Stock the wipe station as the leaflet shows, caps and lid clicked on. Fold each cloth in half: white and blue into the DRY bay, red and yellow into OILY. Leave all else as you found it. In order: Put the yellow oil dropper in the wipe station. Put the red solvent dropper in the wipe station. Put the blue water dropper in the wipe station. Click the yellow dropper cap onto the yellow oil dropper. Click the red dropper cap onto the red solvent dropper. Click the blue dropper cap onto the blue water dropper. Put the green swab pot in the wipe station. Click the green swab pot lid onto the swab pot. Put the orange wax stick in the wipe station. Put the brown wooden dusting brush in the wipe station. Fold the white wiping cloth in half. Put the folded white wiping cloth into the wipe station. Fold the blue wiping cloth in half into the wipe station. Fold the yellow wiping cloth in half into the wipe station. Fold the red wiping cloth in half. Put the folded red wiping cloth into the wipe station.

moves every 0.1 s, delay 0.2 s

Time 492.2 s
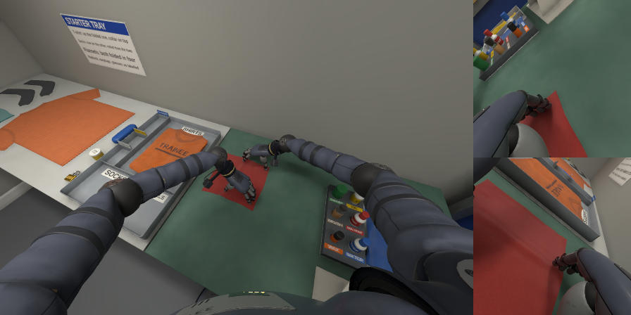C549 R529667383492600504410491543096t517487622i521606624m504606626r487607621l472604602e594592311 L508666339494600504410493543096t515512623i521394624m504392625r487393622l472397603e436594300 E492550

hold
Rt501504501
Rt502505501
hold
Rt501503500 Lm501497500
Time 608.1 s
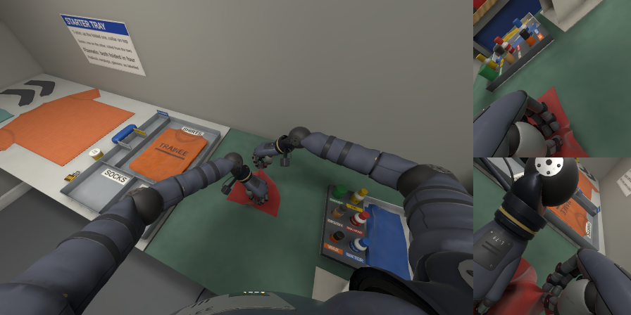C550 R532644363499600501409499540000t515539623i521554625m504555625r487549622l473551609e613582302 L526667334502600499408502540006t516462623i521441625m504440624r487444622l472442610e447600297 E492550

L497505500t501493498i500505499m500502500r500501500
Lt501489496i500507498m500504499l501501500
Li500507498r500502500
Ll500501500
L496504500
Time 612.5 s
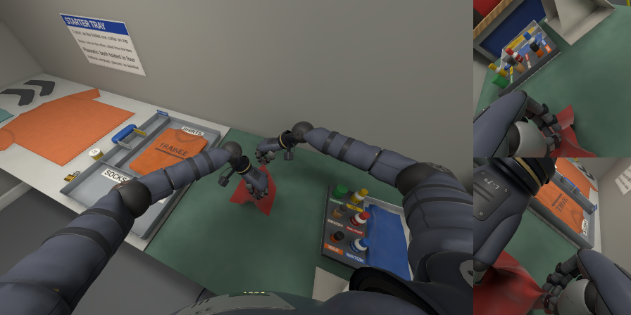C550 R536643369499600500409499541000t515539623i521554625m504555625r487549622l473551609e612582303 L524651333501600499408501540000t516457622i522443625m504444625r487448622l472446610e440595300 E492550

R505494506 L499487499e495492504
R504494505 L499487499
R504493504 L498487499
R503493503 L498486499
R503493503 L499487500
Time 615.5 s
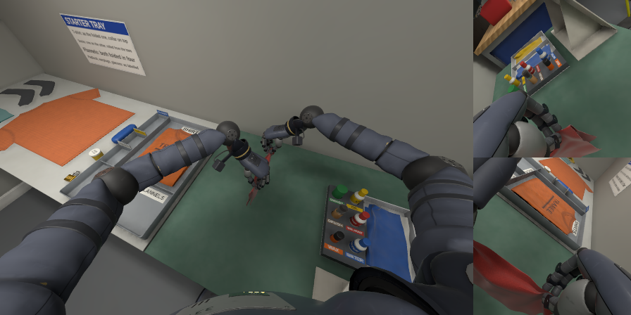C550 R541631373499600500409499540000t515539623i521554625m504555625r487549622l473551609e613577304 L522631332501600499408501540000t516457622i522443625m504444625r487448622l472446610e435587304 E492550

hold
R498498500500499500500 L500498500500499500500
R495497500500498500500 L499497499500498500500
R493496499500497500500 L498496499500497500500
R492495499500496500500 L498495498500496500500
R490493499500495500500 L498493498500495500500
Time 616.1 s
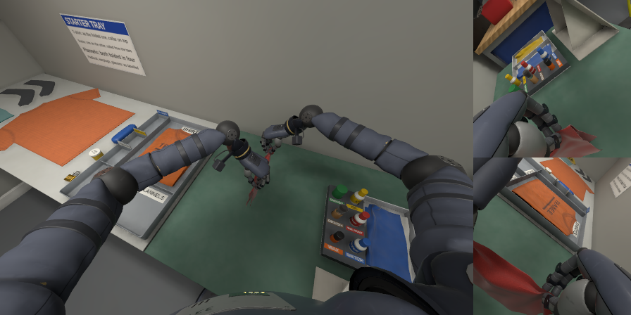C550 R539631373499600500408499539000t515539623i521554625m504555625r487549622l473551609e612577305 L522631332501600499408501538000t516457622i522443625m504444625r487448622l472446610e434587303 E492550

R488492498500494500500t501513495 L497492498500495500500
R487491497500494500500 L496491497500494500500
R485490497500493500500 L496490497500493500500
R483489498500492500500 L496489497500492500500
R482488498500491500500e488494511 L496488497500491500500e487493499
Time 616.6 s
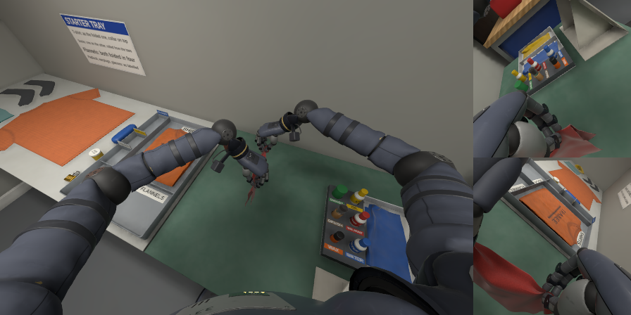C550 R533627372499600500404499529000t515539623i521554625m504555625r487549622l473551609e608577308 L521627331501600499404501529000t516457622i522443625m504444625r487448622l472446610e429586303 E492550

R480487497500490500500 L495487497500490500500
R480487497500490499500 L495487497500490500500
R480487497500490499500 L495487496500490500500
R480487497500490500500 L495487496500490500500
R480486497500490500500 L495487496500490500500
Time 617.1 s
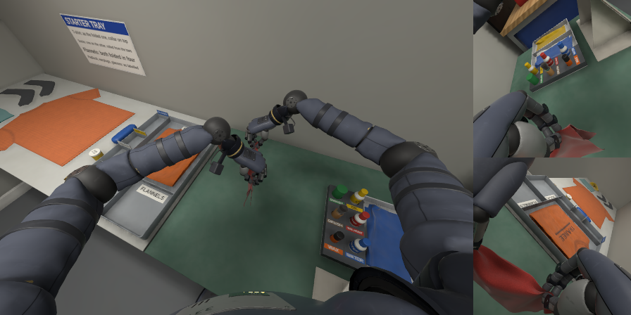C550 R523620371500600500401499511000t516539623i521554625m504555625r487549622l473551609e601574315 L518620329501600500401501511000t516457622i522443625m504444625r487448622l472446610e423583302 E492550

R480487497500490500500 L495486496500490500500
R481487497500491500500 L496487496500491500500
R482488497500491500500 L496488497500492500500
R483489498500491500500 L496489497500492501500
R484489498500492500500 L496490497500492501500
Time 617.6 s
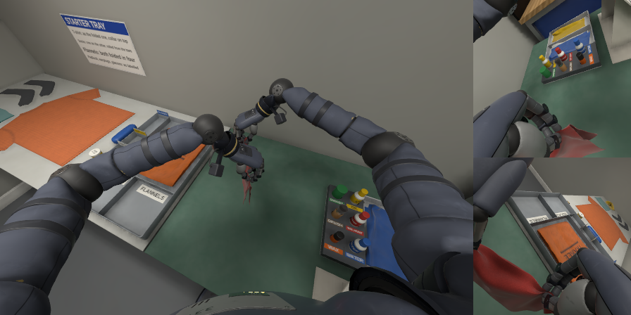C550 R512613369500600500400500492000t516539623i521554625m504555625r487549622l473551609e591572320 L516613327501600500400501492000t516457622i522443625m504444625r487448622l472446610e418580301 E492550

R485490498500493500500 L496490497500493500500
R486491498500494500500 L497491497500493500500
R488492498500494500500 L497492498500494500500
R489493498500495500500 L497493498500495500500
R491494499500496500500 L498494498500495500500
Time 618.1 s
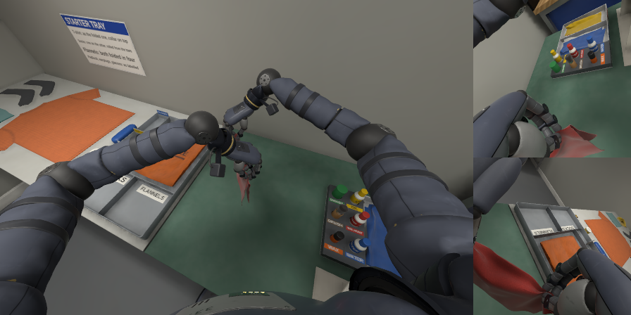C550 R504607368500600500402500478000t516539623i521554625m504555625r487549622l473551609e582570324 L514607326500600500402500478000t516457622i522443625m504444625r487448622l472446610e415577301 E492550

R492494499500496500500 L498494498500496500500
R493495499500496500500 L498495499500497501500
R494496499500497500500i499490497 L499496499500497501500
R497498499
hold
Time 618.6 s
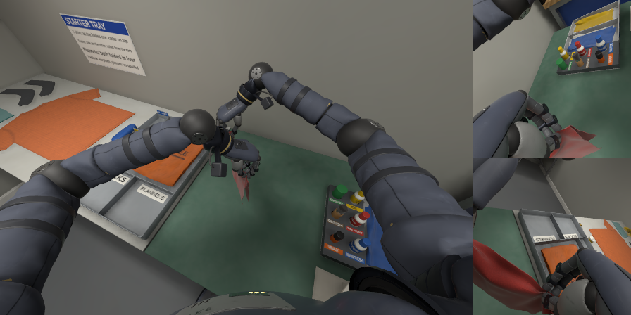C550 R499604368500600500405500470000t516539623i521554625m504555625r487549622l473551609e577568325 L512604325500600500405500470000t516457622i522443625m504444625r487448622l472446610e414576301 E492550

Rt501514495l500499500
hold
hold
Rt501515495
Ri499490496
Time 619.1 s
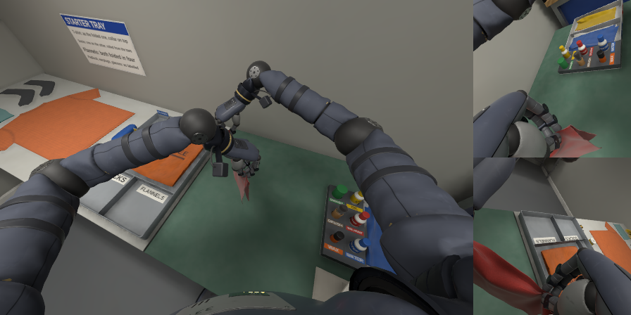C550 R499604367500600500405500470000t516539623i521554626m504554625r487549622l472550609e577568325 L512604325500600500405500469000t516457622i522443625m504444625r487448622l472446610e414576301 E492550

Rr500499500
Ri500489496m501495498
Ri500489496 Le496492501
Le494481503
Rm500495498l500499500 Le493475504
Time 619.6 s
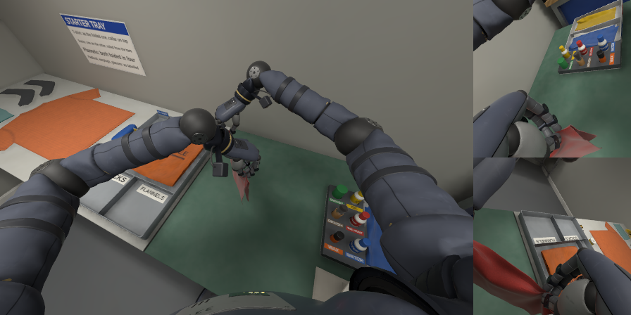C550 R499604367500600500405500470000t516539624i521554626m504554625r487548622l472550609e577568325 L512604325500600500405500469000t516457622i522443625m504444625r487448622l472446610e414574301 E492550

Rt500515494e500496501 Le493475504
hold
hold
hold
hold
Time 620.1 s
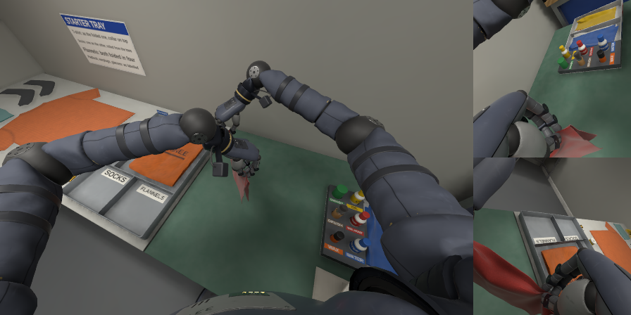C550 R499604367500600500405500470000t517539624i521554626m504554625r487548622l472549609e577567325 L512604325500600500405500469000t516457622i522443625m504444625r487448622l472446610e412565303 E492550

hold
hold
hold
hold
B500500503
B498500511
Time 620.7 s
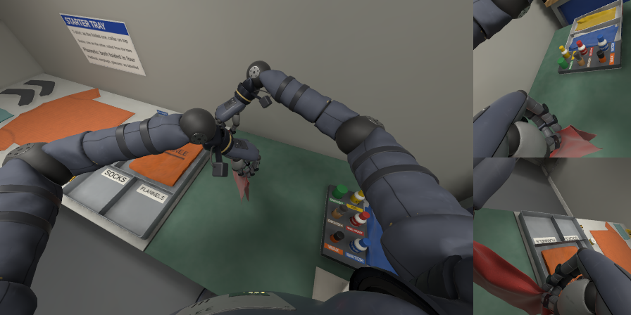C550 R499604367500600500405500470000t517539624i521554626m504554625r487548622l472549609e577567325 L512604325500600500405500469000t516457622i522443625m504444625r487448622l472446610e412565303 E492550

B497500521
R498499499 L498499499 B495500531
B494500541
R498499499500499499500 B493500549
L499500499 B492500556
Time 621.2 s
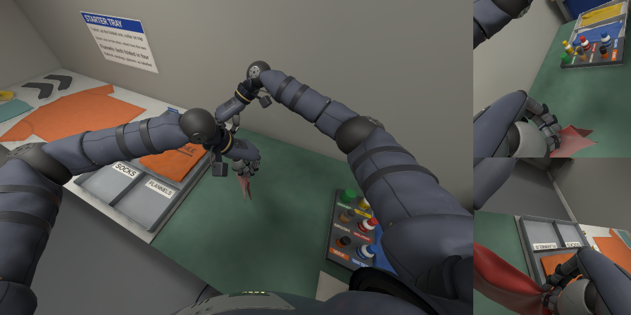C550 R498604367500600500405499470000t517539624i521554626m504554625r487548622l472549609e577567325 L512604325500600500405500469000t516457622i522443625m504444625r487448622l472446610e411565302 E492550

R499500499 B490499563
B489499569
B489499572
R499499499 L499499499 B489499575
B489499578
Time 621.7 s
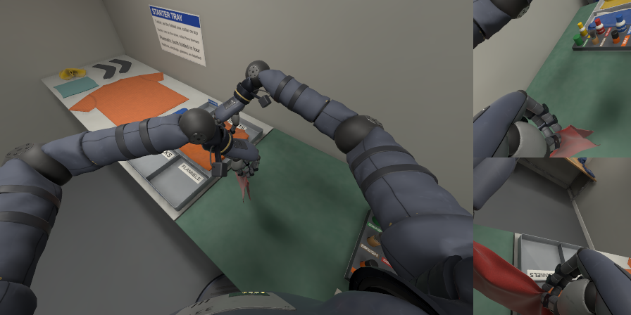C550 R498604367500600500405500469000t517539624i521554626m504554625r487548622l472549609e577567326 L512604325500600500405500469000t516457622i522443625m504444625r487448622l472446610e411565302 E492550

L500500500 B488499579
B488499578
B489499576
B489499573
B489499569
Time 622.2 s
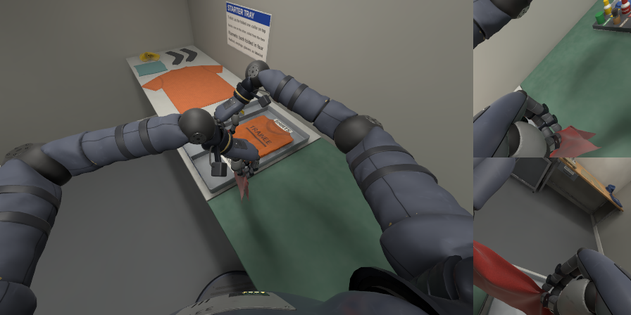C550 R498604368500600500405500469000t517539624i521554626m504553625r487548622l472549609e577567326 L512604325500600500405500469000t516457622i522443625m504444625r487448622l472446610e411565302 E492550

B490499564
B492499558
B493499550
R501500500 B494499542
L502500500 B495500533
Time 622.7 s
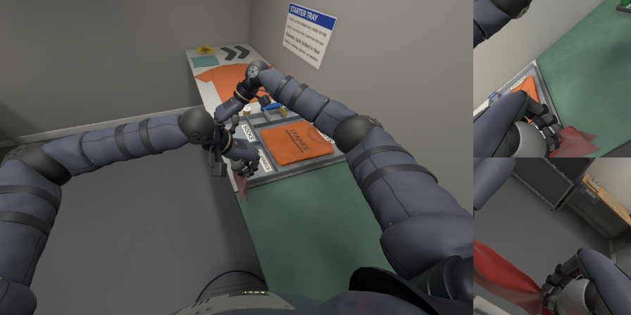C550 R498604368501600500405500469000t518539624i521554626m504553625r487548622l472549609e577567326 L512604325500600500405500469000t516457622i522443625m504444625r487448622l472446610e412566303 E492550

R502500500 B496500524
B498500514
R502500500 B498500505
L501500501 B491500500
B479500499
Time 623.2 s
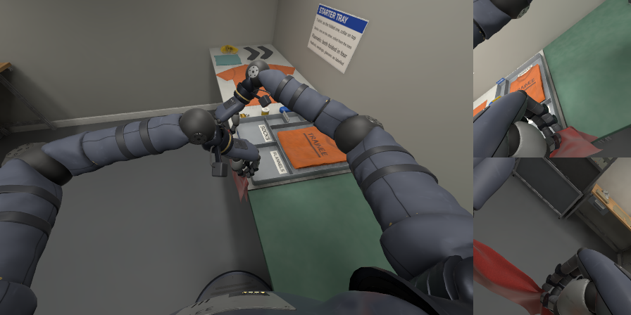C550 R499604367501600500405500469000t518539624i521554626m504553625r487548622l472549609e577567326 L512604325500600500405500469000t516457622i522443625m504444625r487448622l472446610e412566303 E492550

B467500499
B456500498
B446500498
B440500498
B438500498
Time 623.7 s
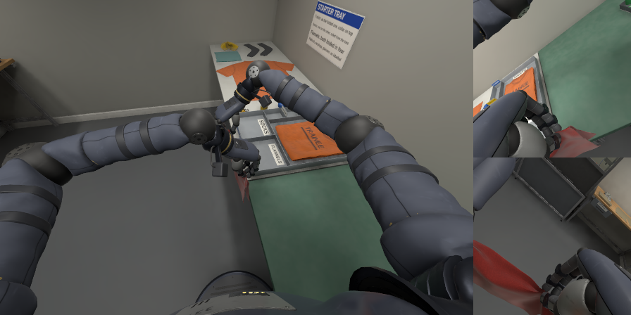C550 R499604367500600499405500469000t518539624i521554626m504553625r487548622l472549609e577567324 L512604324500600500405500469000t516457622i522443625m504444625r487448622l472446610e412565302 E492550

B439500499
B443500499
B450500500
B459500500
B469500500
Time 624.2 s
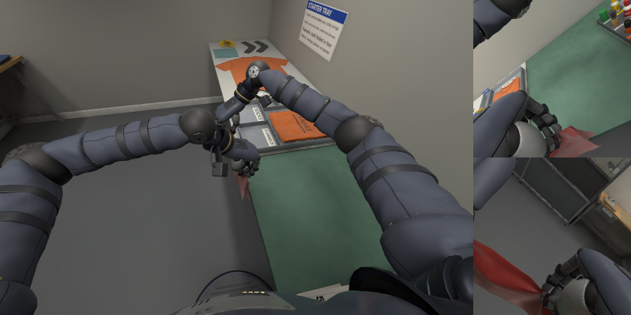C549 R499604368500600500405500469000t518539624i521554626m504553625r487548622l472549609e577567326 L512604325500600500405500469000t516457622i522443625m504444625r487448622l472446610e412566303 E492550

B482500500
B494500499
B501500496
B502500491
B502500485
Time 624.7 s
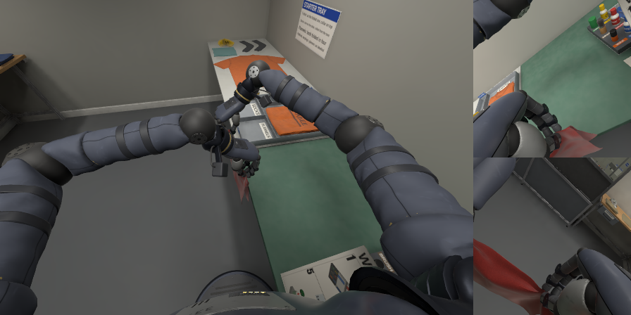C550 R499604367500600500405500469000t518539624i521554626m504553625r487548622l472549609e577567326 L512604325500600500405500469000t516457622i522443625m504444625r487448622l472446610e412565303 E492550

B502500478
R502498498 L502499497 B503500470
B504500464
R501501502500501501500 L501501502 B504500459
R501501501 B504500454
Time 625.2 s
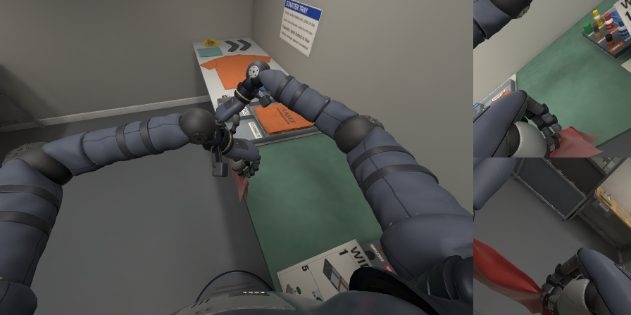C549 R499604368500600500405500469000t518539624i521554626m504553625r487548622l472549609e577567326 L512604325500600500405500469000t516457622i522443625m504444625r487448622l472446610e412566303 E492550

B505500448
L501499498 B506500443
B506500438
B506500434
L501500500 B507500431
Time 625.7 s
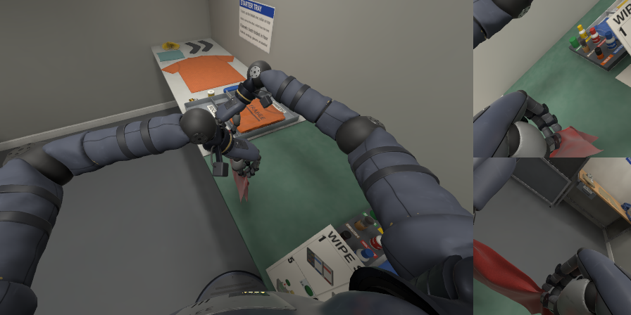C550 R499604367500600500405500470000t517539624i521554626m504553625r487548622l472549609e578567325 L513604325500600500405500469000t516457622i522443625m504444625r487448622l472446610e412566303 E492550

R501500500 B507499428
B507499424
B508499422
B508499420
B508499419
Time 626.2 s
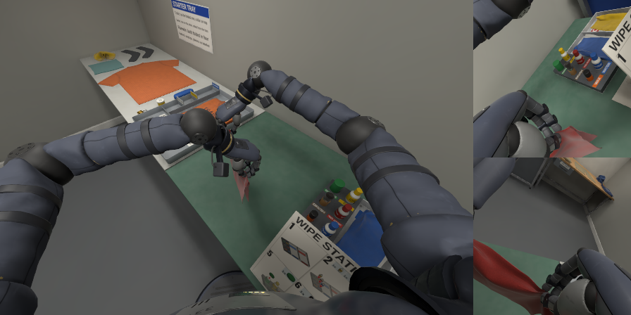C550 R499604368500600500405500470000t517539624i521554626m504553625r487548622l472549609e578567325 L513604325500600500405500469000t516457622i522443625m504444625r487448622l472446610e412565303 E492550

B508499417
B508499417
R501499499 B508499417
B508499417
B508499418
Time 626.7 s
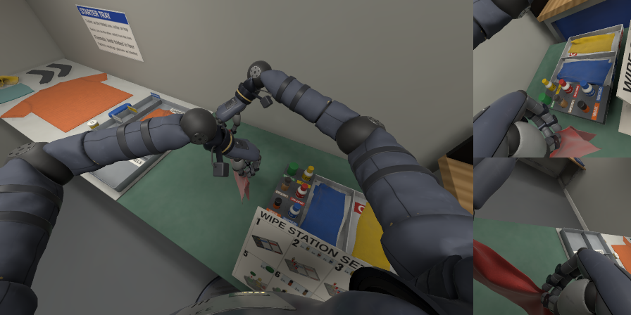C550 R499604367500600500405500470000t517539624i521554626m504553625r487548622l472549609e578567325 L513604325500600500405500469000t516457622i522443625m504444625r487448622l472446610e412565303 E492550

B508499420
B507499422
B507499423
B507499426
B507499430
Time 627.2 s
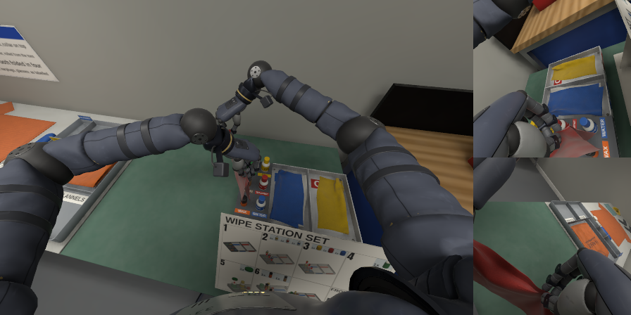C550 R499604367500600500405500470000t516539624i521554626m504553625r487548622l472549609e578567325 L513604325500600500405500469000t516457622i522443625m504444625r487448622l472446610e412565303 E492550

B506499434
B506499437
R499500499 B506499441
B505499446
B504499452
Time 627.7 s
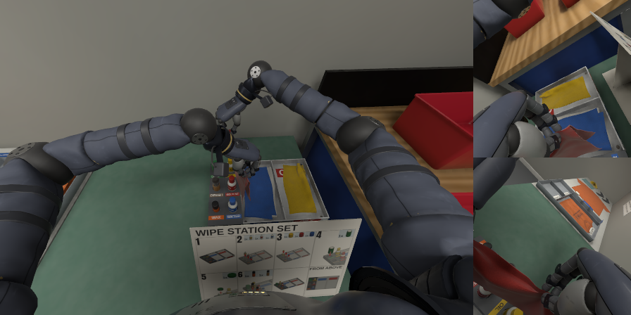C550 R499604367500600500405499470000t516539624i521554626m504553625r487548622l472549609e578567325 L513604325500600500405500469000t516457622i522443625m504444625r487448622l472446610e412565303 E492550

B504499457
R499499499 B504499462
L499500500 B503499468
B502499475
B501499481
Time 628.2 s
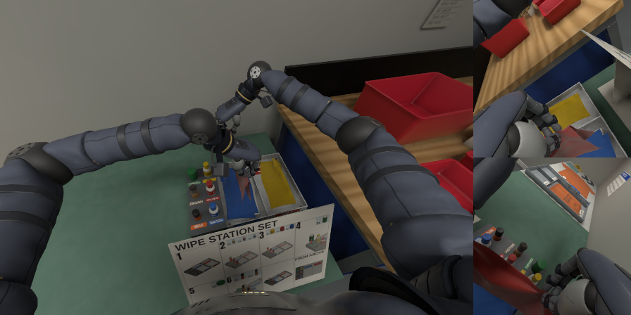C550 R499604367499600500405499470000t516539624i521554626m504553625r487548622l472549609e578567325 L513604325500600500405500469000t516457622i522443625m504444625r487448622l472446610e412565303 E492550

R498499499 L499499499 B501499486
L498499499 B501499492
R499500500
hold
hold
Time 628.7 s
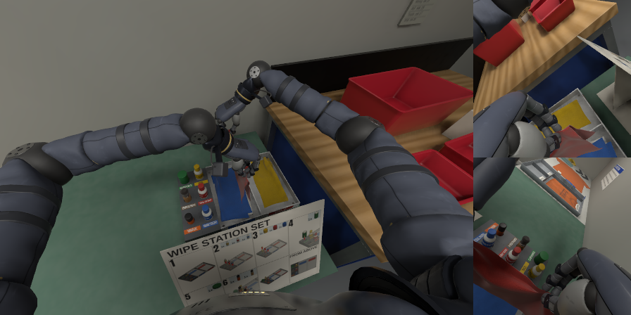C550 R499604367500600500405499470000t516539624i521554626m504553625r487548622l472549609e577567325 L512604325500600500405500469000t516457622i522443625m504444625r487448622l472446610e411565303 E492550

hold
hold
hold
hold
B500500500
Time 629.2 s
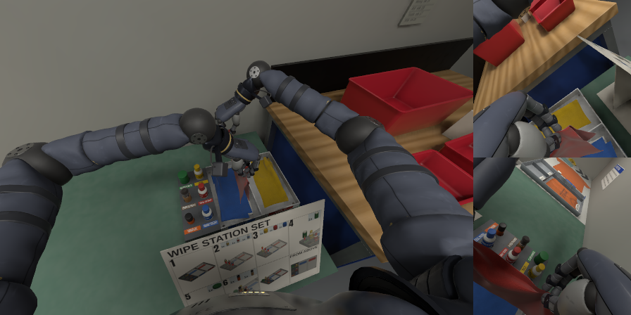C550 R499604367500600500405500470000t516539624i521554626m504553625r487548622l472549609e577567325 L512604325500600500405500469000t516457622i522443625m504444625r487448622l472446610e411565303 E492550

hold
hold
hold
hold
hold
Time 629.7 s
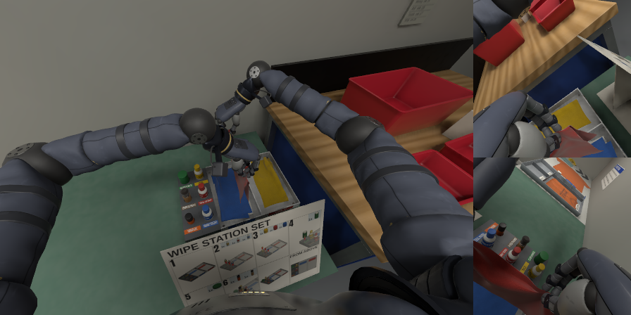C550 R499604367500600500405500470000t516539624i521554626m504553625r487548622l472549609e577567325 L512604325500600500405500469000t516457622i522443625m504444625r487448622l472446610e412565303 E492550

hold
hold
hold
hold
hold
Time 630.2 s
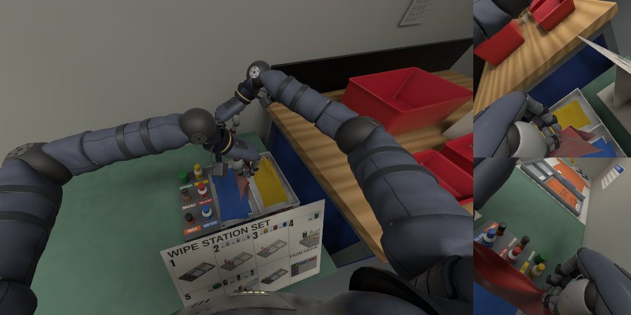C550 R499604367500600500405500470000t516539624i521554626m504553625r487548622l472549609e577567325 L512604325500600500405500469000t516457622i522443625m504444625r487448622l472446610e412565303 E492550

hold
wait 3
R501503500 L501503500
R502507500 L502506501
R503511501500500499500 L503509501
R503513501 L504512501
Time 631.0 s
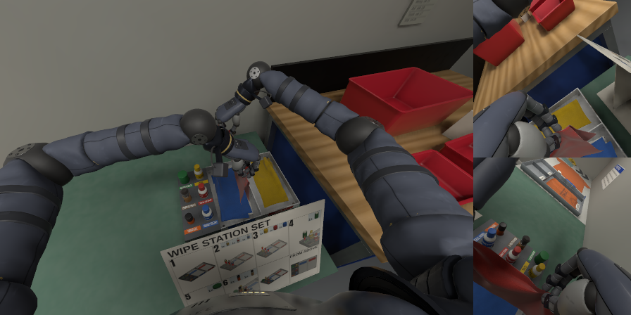C550 R499605368500600500405500470000t516539624i521554626m504553625r487548622l472549609e578568325 L513605325500600500405500469000t516457622i522443625m504444625r487448622l472446610e412566303 E492550

R503515501501500499500 L504514501
R504516501501500499500 L504514501
R505516501500500498500 L505515501
R505517502 L505515501
R504517502501500499500 L505515501
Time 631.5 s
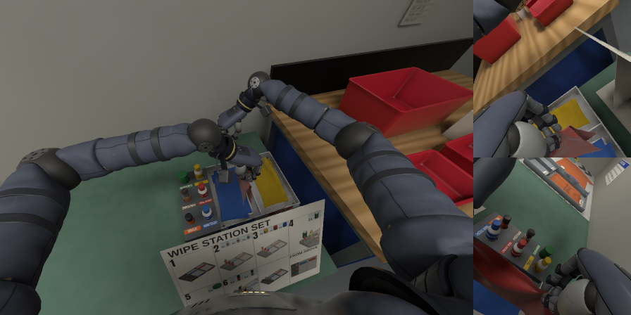C550 R501614368502600500405502470000t516539624i521554626m504553625r487548622l472549609e578571324 L515613326500600500405500469000t516457622i522443625m504444625r487448622l472446610e414571303 E492550

R504517501501500499500 L504515502
R505517501 L504516502
R505517501501500498500 L505515501
R505517501 L505515501
R504517501500499499500 L505515502
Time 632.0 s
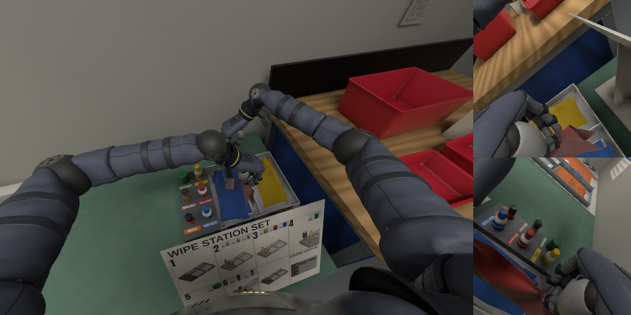C550 R504623369505600502405505470000t516539624i521554626m504553625r487548622l472549609e578575323 L518621327500600500405500469000t516457622i522443625m504444625r487448622l472446610e417575302 E492550

R506516502500499498500 L506515502
R507515503501500497500e500500500 L508515502500500499500
R508515503502500497500 L509514503
R510513503502500497500 L510513503501500499500
R512513503501500496500 L512512503501500498500
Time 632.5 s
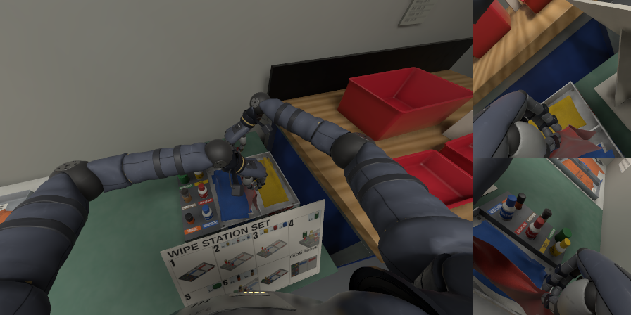C550 R508632371509600503405509469000t516539624i521554626m504553625r487548622l472549609e578577322 L521630328500600500405500469000t516457622i522443625m504444625r487448622l472446610e421580302 E492550

R512512504501500496500 L512512504
R511511503501500496500 L513511504501500498500
R512510503502500495500 L514510504501500498500
R512508504502500495500 L514509504501500498500e512504502
R512507504501500496500 L514509504501500498500
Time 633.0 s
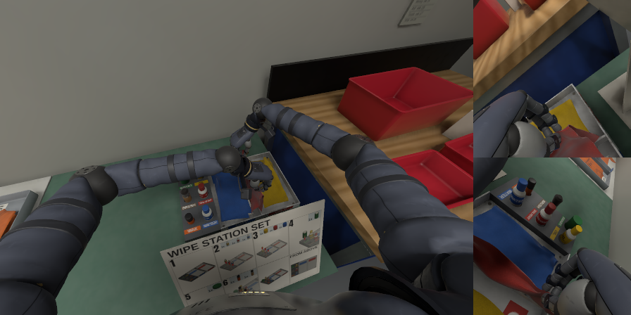C550 R514639373517598505406518469000t516539624i521554626m504553625r487548622l472549609e579578322 L529636330503600501405504470000t516457622i522443625m504444625r487448622l472446610e427585302 E492550

R512506504501500496500 L514508505501499498500
R512507504502500496500 L515508505501500498500
R512507504502500496500 L515508505501500498500
R512507503501500496500 L515508504501500498500
R512507503501500496500 L514509504501500498500
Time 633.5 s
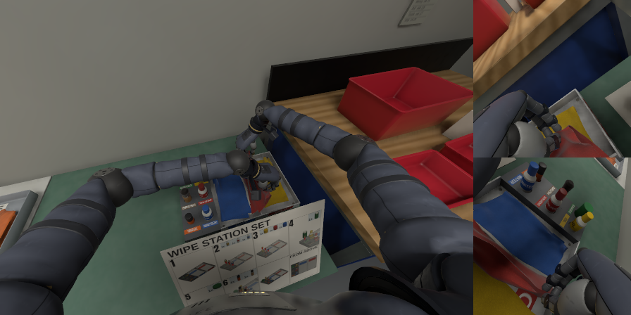C550 R521643375524597508408526470000t516539624i521554626m504553625r487548622l472549609e580578322 L537641333507600503405507469000t516457622i522443625m504444625r487448622l472446610e434588303 E492550

R512509504501500496500 L513509504501500497500
R512510504501500496500 L513510504
R512510504501500497500 L513511504501500498500
R512509504501500497500 L513511504501500498500
R512509504501500497500 L513510504501500498500
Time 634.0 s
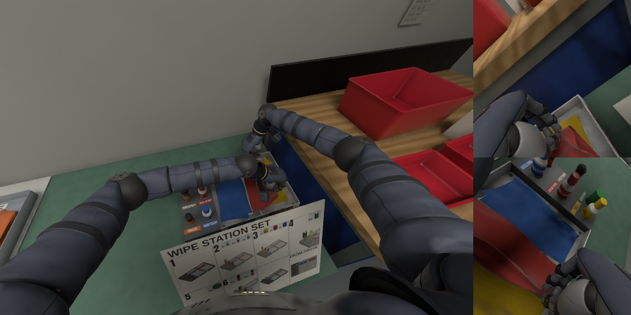C550 R528647377530595510410532471000t516539624i521554626m504553625r487548622l472549609e580579321 L544646335510599503405511470000t516457622i522443625m504444625r487448622l472446610e440591302 E492550

R512509503502500496500 L514510504501500498500
R511510503502500496500 L513511504501500498500
R511510504501500497500 L513511504501500498500
R511510504501500497500 L513511504500499498500
R511509503501500497500 L513510504500499498500
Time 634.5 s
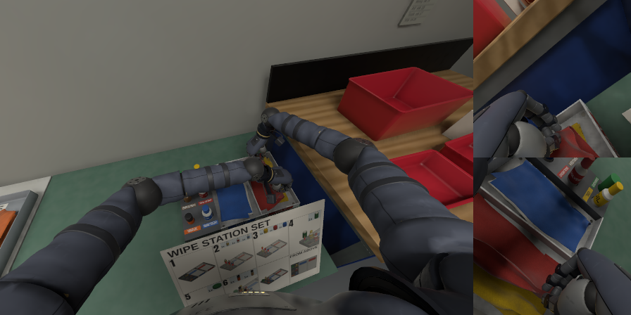C550 R535653380537592512412539472000t516539624i521554626m504553625r487548622l472549609e580580321 L552652338514599505406515470000t516457622i522443625m504444625r487448622l472446610e449595301 E492550

R511509503501500497500 L513509504
R510508503 L512509504501500499500
R509507503501500498500e499499501 L510509503501500499500
R507506502501500498500 L508507503501500499500
R506505502501500498500 L507505503
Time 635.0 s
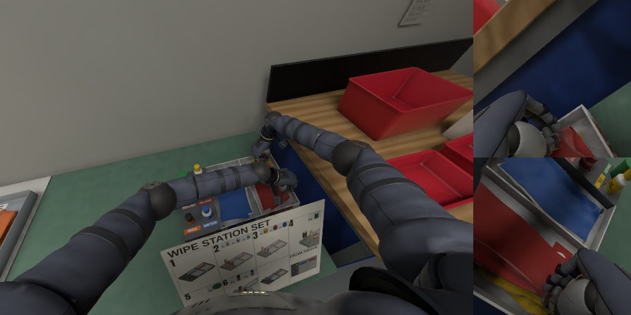C550 R541658381541590513414543472000t516539624i521554626m504553625r487548622l472549609e579581321 L559658340517598505406518470000t516457622i522443625m504444625r487448622l472446610e458597299 E492550

R505504501 L506504502500500499500
R504503501500500499500 L505504501
L503502500
hold
hold
